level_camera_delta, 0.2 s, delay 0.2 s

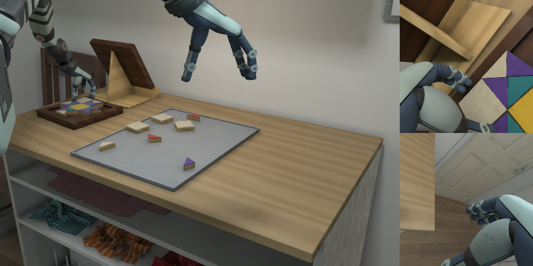R 28 161 639, 0 100 0, 96 0 29, 81, tips 13 -10 103, 18 89 104, 3 90 105, -11 90 102. L -426 454 1452, -6 99 -11, -62 -12 -78, 59, tips 12 -4 105, 20 -75 106, 5 -75 105, -8 -35 52. Base. Camera 499, 0 38 92, 100 0 0

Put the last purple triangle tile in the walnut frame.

R500500500500500500500 L505481494500503500499t500500500i500502500m500503500r500501503 B500500500
